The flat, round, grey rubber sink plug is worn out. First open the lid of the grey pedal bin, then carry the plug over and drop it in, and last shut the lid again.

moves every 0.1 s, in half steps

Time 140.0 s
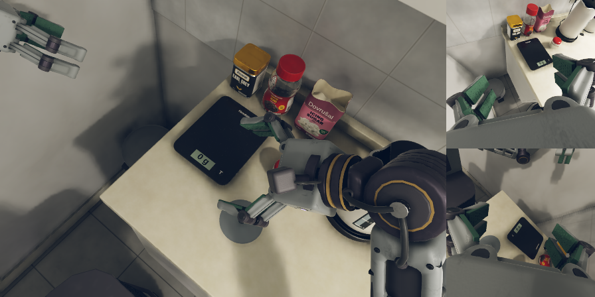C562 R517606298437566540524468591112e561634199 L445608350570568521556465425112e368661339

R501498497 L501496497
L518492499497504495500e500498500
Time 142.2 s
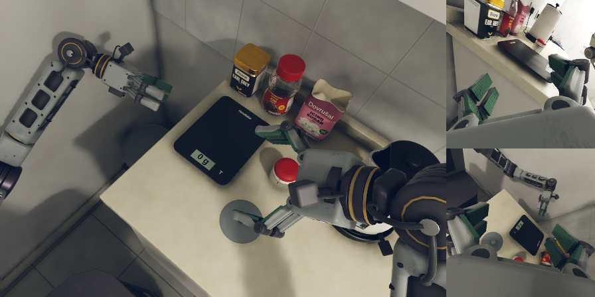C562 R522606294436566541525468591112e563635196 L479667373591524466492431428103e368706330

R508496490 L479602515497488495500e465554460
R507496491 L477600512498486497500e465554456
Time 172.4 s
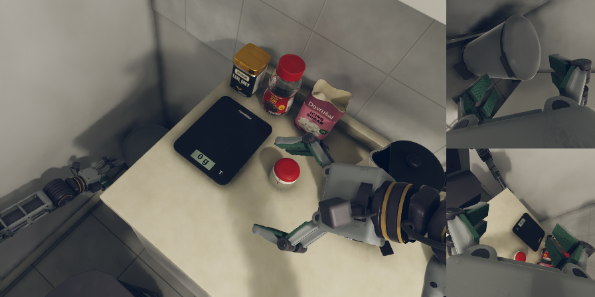C562 R528604289435565540524467591112e564636193 L421794376557554562536416540105e326731267

hold
hold
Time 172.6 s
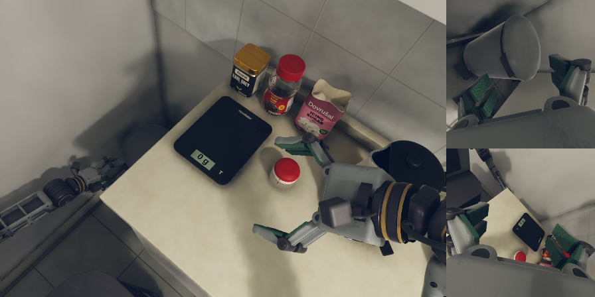C562 R528604289435565540524467591112e564636193 L421794376557554562536416540105e326731267

done
